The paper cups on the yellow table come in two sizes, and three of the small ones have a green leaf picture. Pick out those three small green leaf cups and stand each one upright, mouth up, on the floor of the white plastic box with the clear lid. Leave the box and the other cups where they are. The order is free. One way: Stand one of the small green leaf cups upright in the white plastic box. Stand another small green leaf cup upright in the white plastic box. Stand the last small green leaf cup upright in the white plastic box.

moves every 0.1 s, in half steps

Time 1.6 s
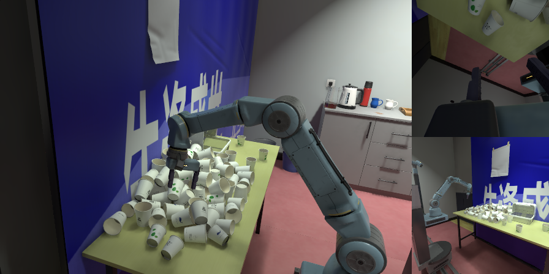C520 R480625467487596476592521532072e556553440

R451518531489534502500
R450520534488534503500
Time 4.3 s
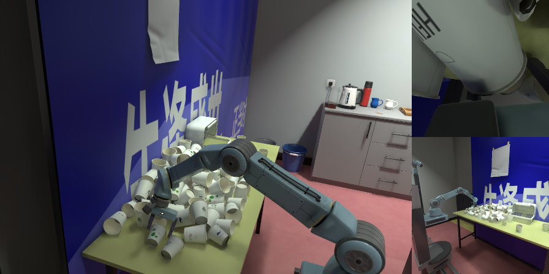C520 R460681485471591471595524481072e532592460

R500500500500500500487
hold
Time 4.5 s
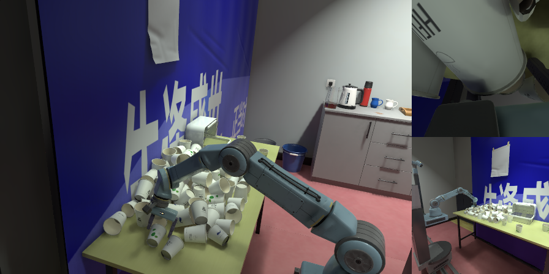C520 R460681485471591471595524481072e532592460

hold
hold
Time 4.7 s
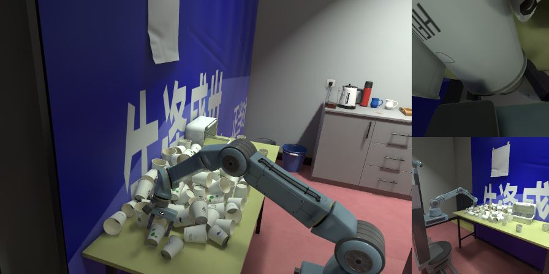C520 R460681485471591471595524481062e532592460

hold
hold
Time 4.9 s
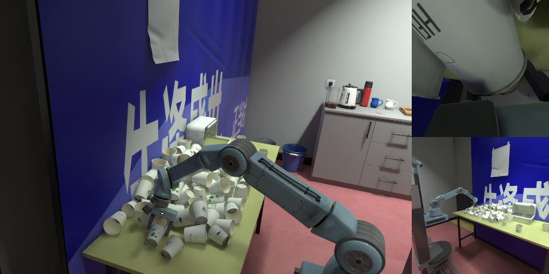C520 R460681485471591471595524481060e532592460

R504474502
R507450507502498499500
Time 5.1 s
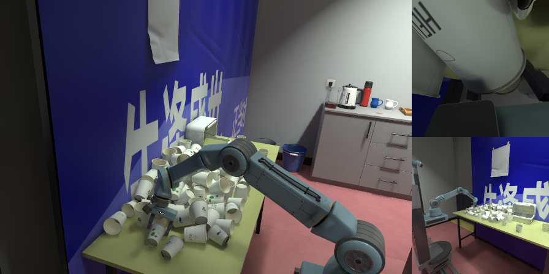C520 R460679485471591471595524481060e533591460

R510434508506488501500
R509436506508476502500
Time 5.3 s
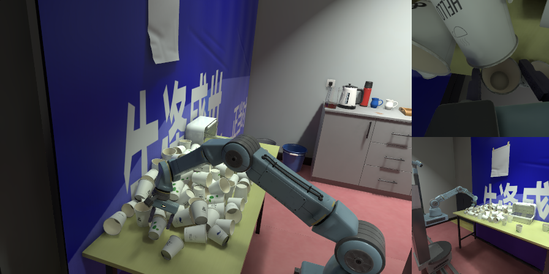C520 R461674486472592472596524483059e534587459

R509440506511468502500
R505448504514466503500
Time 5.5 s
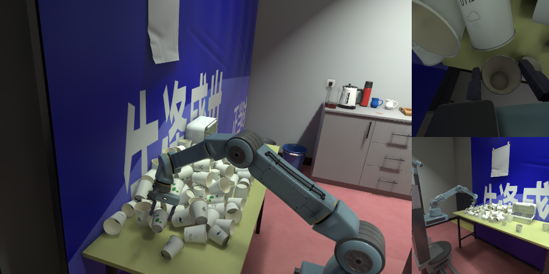C520 R462665487474593473597526497059e536584459

R505456504514466503500
R508456505514466503500
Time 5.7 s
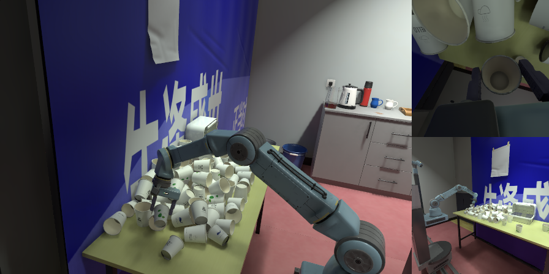C520 R463661487476594474596527508059e537581458

R512460507513464501500
R514460508513464501500
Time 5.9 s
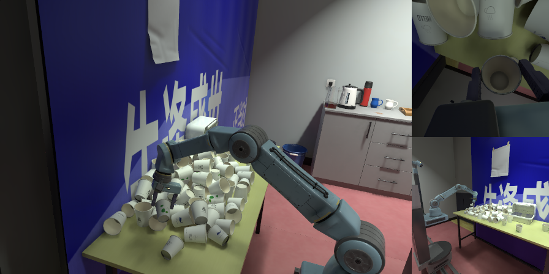C520 R464656488479595476593527525059e538579458

R516464511514466503500
R519466514512466504500
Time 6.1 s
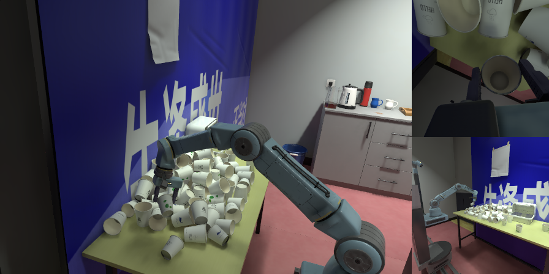C520 R466652489481596479588526539059e540577458

R521468515512466504500
R523472518514466503500
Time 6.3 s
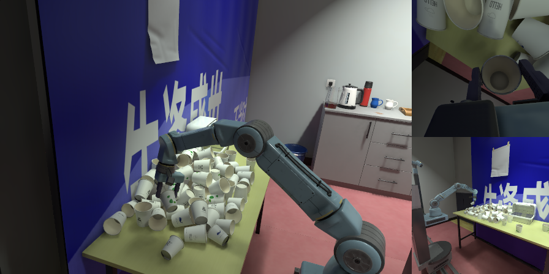C520 R468648491482596481582525551059e542575458

R524472515514466503500
R525474517513464501500
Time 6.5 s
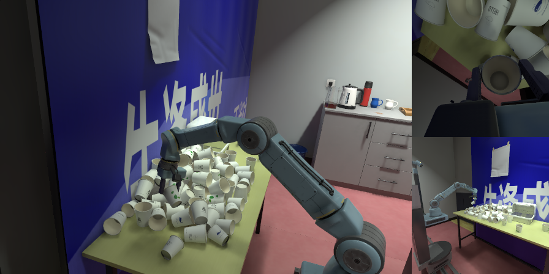C520 R470646492483597483576524560059e544572458

R526472519514466503500
R526472519514466503500
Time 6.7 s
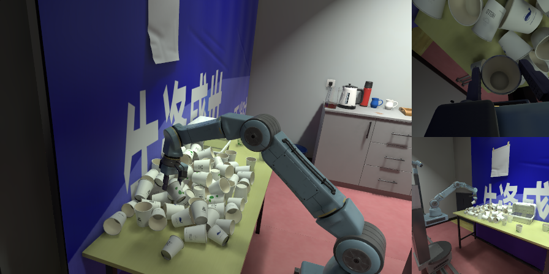C520 R473643494484598486567521571059e547570458

R525472517514464503500
R526474519513466501500
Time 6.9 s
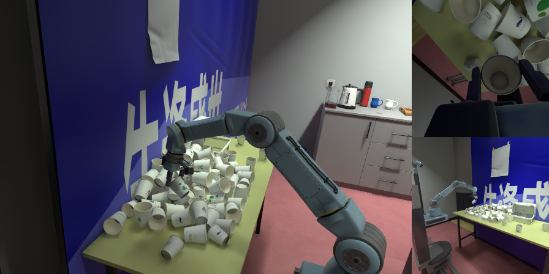C520 R476639497485598490554517582059e549567458

R526472519514466503500
R525474517514466503500
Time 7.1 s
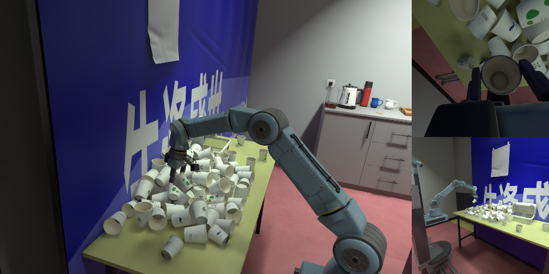C520 R479636499485599493543513589059e552565458

R525472520514466503500
R523472518513466501500
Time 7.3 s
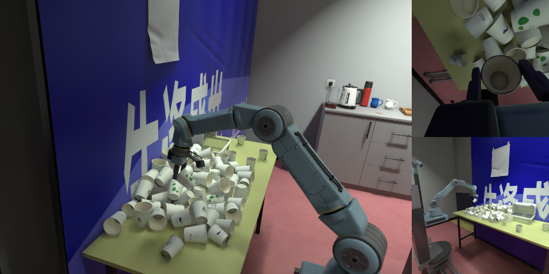C520 R481634500485599495534510594059e555562459

R522474517511468502500
R521478515511472502500
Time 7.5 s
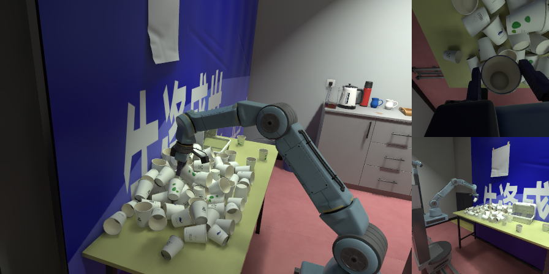C520 R484631502484599498521505598059e557560459

R515484512508478502500
R509490506506486501500
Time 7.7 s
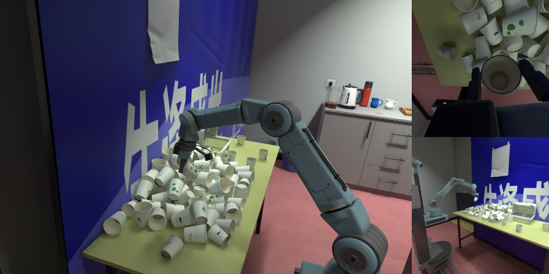C520 R486628504483599500510501600059e559559459

R505496504503494501500
hold
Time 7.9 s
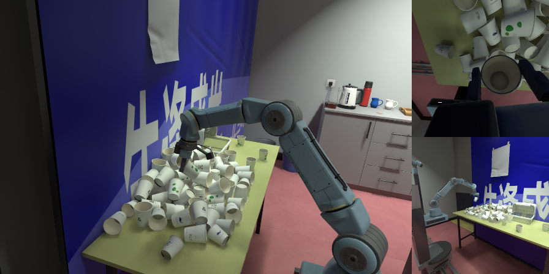C520 R487628505483599501507500600059e560558459

hold
R500500500500500500500
hold
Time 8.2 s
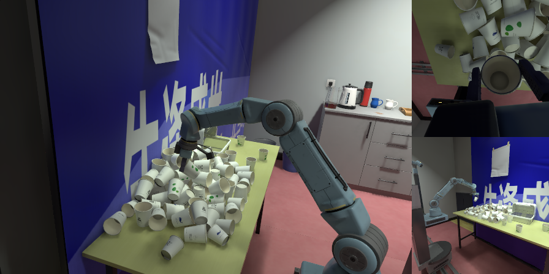C520 R487628505483599501507500600059e560558459

B500497500
B500491500
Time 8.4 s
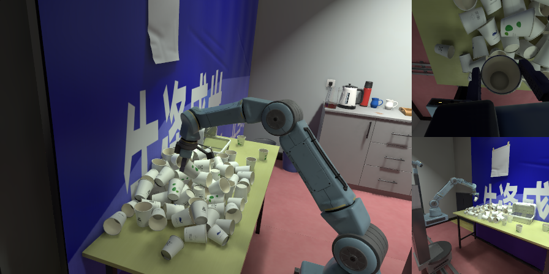C520 R487628505483599501507500600059e560558459

B500484500
B500478500
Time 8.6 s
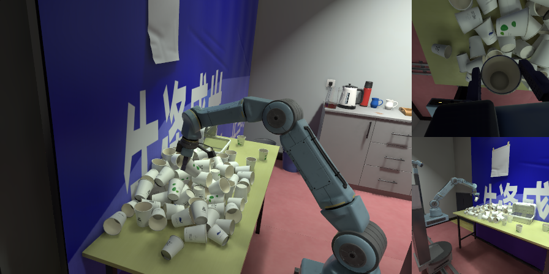C520 R489628509483599501507500600059e562558462

B500472500
B500466500
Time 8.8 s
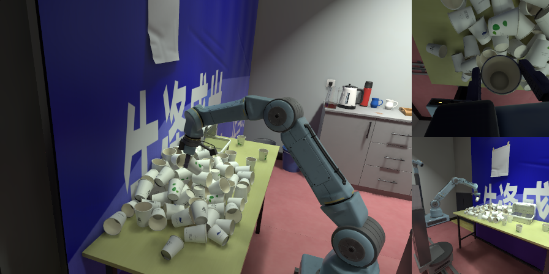C520 R490628513483599501507500600059e563558467

B500461500
B500456500
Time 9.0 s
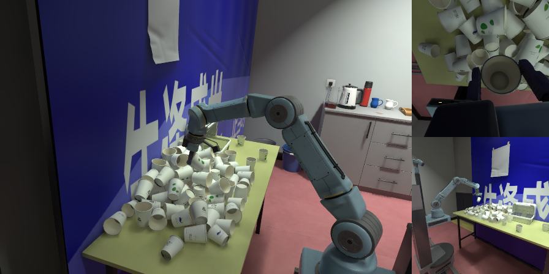C520 R493628521483599501507500600059e566558475

B500451500
B500447500
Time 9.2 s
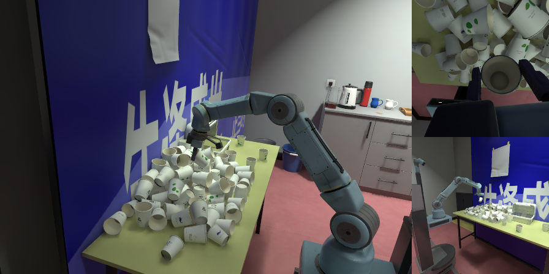C520 R497628534483599501507500600059e570558485

B500442500
B500439500
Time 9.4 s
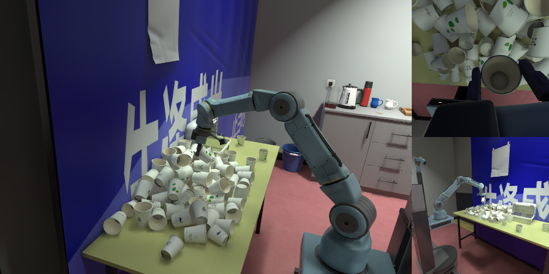C520 R502628546483599501507500600059e574558497

B500436500
B500434500
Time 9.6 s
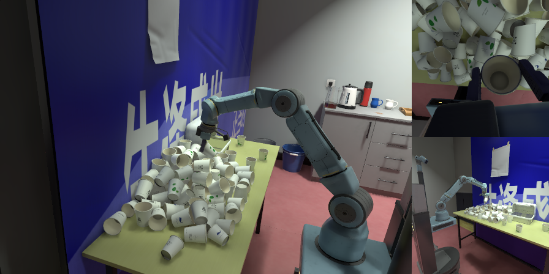C520 R506628560483599501507500600059e579558510

B500432500
B500430500
